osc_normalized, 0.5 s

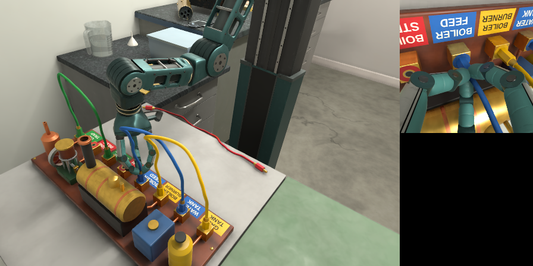R 542 31 84, 19 41 -89, 37 81 45, 1, tips 0 -4 149, 10 6 152, -10 6 152. Base. Camera 806 468 581, -59 -53 -61, -69 72 5

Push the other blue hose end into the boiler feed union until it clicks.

[0.003, -0.010, 0.017, -0.008, -0.006, 0.000, 0.70, 0.000, -0.063, 0.040, 0.066, 0.041, 0.072, -0.065, 0.041, 0.072, 0.000, 0.000, 0.000]
